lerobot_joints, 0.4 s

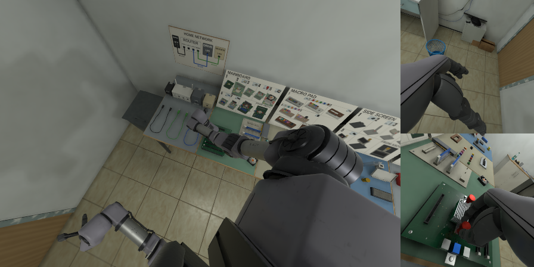R joints 17 8 49 0 -102 168, 335 -393 70, 1 -1 -100, -99 -14 -1, 13, tips 15 34 124, 22 61 125, 5 61 125, -12 43 55, -28 40 51. L joints 5 2 94 -35 -81 149, 500 404 282, 75 17 -65, 52 -75 41, 96, tips 15 12 123, 26 -105 124, 5 -106 125, -16 -106 122, -40 -102 103. Torso joints 704. Base. Camera 193 -45 991, 21 -29 -93, -81 -59 0
{"right_j1.pos": 16.9, "right_j2.pos": 7.8, "right_j3.pos": 49.1, "right_j4.pos": -0.3, "right_j5.pos": -102.0, "right_j6.pos": 167.6, "right_grip.pos": 13, "right_thumb_x.pos": 14.8, "right_thumb_y.pos": 33.7, "right_thumb_z.pos": 123.7, "right_index_x.pos": 21.7, "right_index_y.pos": 61.5, "right_index_z.pos": 125.0, "right_middle_x.pos": 5.0, "right_middle_y.pos": 61.2, "right_middle_z.pos": 125.0, "right_ring_x.pos": -11.8, "right_ring_y.pos": 43.4, "right_ring_z.pos": 55.2, "right_little_x.pos": -27.7, "right_little_y.pos": 40.0, "right_little_z.pos": 50.7, "left_j1.pos": 4.9, "left_j2.pos": 1.6, "left_j3.pos": 94.1, "left_j4.pos": -34.8, "left_j5.pos": -80.9, "left_j6.pos": 148.9, "left_grip.pos": 100, "left_thumb_x.pos": 15.0, "left_thumb_y.pos": 12.0, "left_thumb_z.pos": 123.1, "left_index_x.pos": 25.9, "left_index_y.pos": -105.4, "left_index_z.pos": 124.4, "left_middle_x.pos": 5.0, "left_middle_y.pos": -106.2, "left_middle_z.pos": 125.3, "left_ring_x.pos": -16.1, "left_ring_y.pos": -106.3, "left_ring_z.pos": 121.7, "left_little_x.pos": -39.7, "left_little_y.pos": -102.0, "left_little_z.pos": 103.2, "t1.pos": 704.0, "forward.pos": 0.0, "left.pos": 0.0, "turn_left.pos": 0.0}

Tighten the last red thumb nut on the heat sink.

{"right_j1.pos": 16.7, "right_j2.pos": 7.9, "right_j3.pos": 49.2, "right_j4.pos": -0.9, "right_j5.pos": -102.0, "right_j6.pos": 166.2, "right_grip.pos": 0, "right_thumb_x.pos": 14.0, "right_thumb_y.pos": 33.4, "right_thumb_z.pos": 123.8, "right_index_x.pos": 21.7, "right_index_y.pos": 62.5, "right_index_z.pos": 125.0, "right_middle_x.pos": 5.0, "right_middle_y.pos": 62.2, "right_middle_z.pos": 125.0, "right_ring_x.pos": -11.7, "right_ring_y.pos": 43.4, "right_ring_z.pos": 55.1, "right_little_x.pos": -27.5, "right_little_y.pos": 40.0, "right_little_z.pos": 50.7, "left_j1.pos": 4.9, "left_j2.pos": 1.6, "left_j3.pos": 94.1, "left_j4.pos": -34.8, "left_j5.pos": -80.9, "left_j6.pos": 148.9, "left_grip.pos": 100, "left_thumb_x.pos": 15.0, "left_thumb_y.pos": 11.9, "left_thumb_z.pos": 123.1, "left_index_x.pos": 25.9, "left_index_y.pos": -105.4, "left_index_z.pos": 124.4, "left_middle_x.pos": 5.0, "left_middle_y.pos": -106.2, "left_middle_z.pos": 125.3, "left_ring_x.pos": -16.1, "left_ring_y.pos": -106.3, "left_ring_z.pos": 121.7, "left_little_x.pos": -39.7, "left_little_y.pos": -102.0, "left_little_z.pos": 103.2, "t1.pos": 704.0, "forward.pos": 0.0, "left.pos": 0.0, "turn_left.pos": 0.0}
